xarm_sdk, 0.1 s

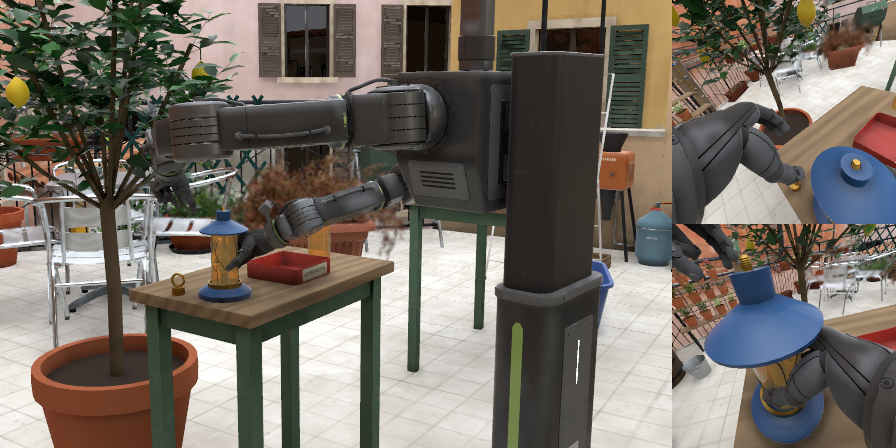R 567 157 71, 26 72 -64, 94 -34 0, 51, tips 14 8 104, 18 71 105, 4 72 105, -10 69 102, -23 67 92. L 626 212 201, 0 -47 -88, -98 17 -9, 52, tips 12 -7 104, 20 -71 105, 6 -72 105, -9 -34 55, -18 -33 50. Base. Camera -669 1188 448, 65 -74 -18, -75 -66 0
right.set_servo_cartesian([566.8, 157.1, 71.4, 179.7, -50.1, 70.4])
right.set_gripper_position(535)
right.move_thumb(13.7, 8.3, 104.3)
right.move_index(18.4, 71.0, 105.3)
right.move_middle(4.2, 72.2, 105.0)
right.move_ring(-9.5, 69.4, 102.2)
right.move_little(-22.8, 67.2, 91.8)
left.set_servo_cartesian([625.6, 212.0, 200.8, -174.4, -27.7, -102.4])
left.set_gripper_position(546)
left.move_thumb(12.1, -7.0, 104.4)
left.move_index(20.2, -71.3, 105.0)
left.move_middle(5.8, -71.5, 104.9)
left.move_ring(-8.7, -34.3, 55.3)
left.move_little(-18.2, -32.8, 49.9)
base.move(0.0, 0.0, 0.0)

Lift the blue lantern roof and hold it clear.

right.set_servo_cartesian([566.6, 157.1, 66.4, 180.0, -49.9, 70.1])
right.set_gripper_position(379)
right.move_thumb(10.6, 36.3, 98.3)
right.move_index(17.3, 56.0, 103.3)
right.move_middle(4.1, 64.2, 104.0)
right.move_ring(-9.5, 64.9, 101.7)
right.move_little(-22.8, 67.0, 91.9)
left.set_servo_cartesian([594.9, 203.1, 211.6, -176.4, -34.3, -91.9])
left.set_gripper_position(550)
left.move_thumb(12.2, -7.1, 104.4)
left.move_middle(5.8, -71.6, 104.8)
left.move_ring(-8.8, -34.3, 55.3)
left.move_little(-18.1, -32.9, 49.6)
base.move(-0.1, -0.1, 0.0)
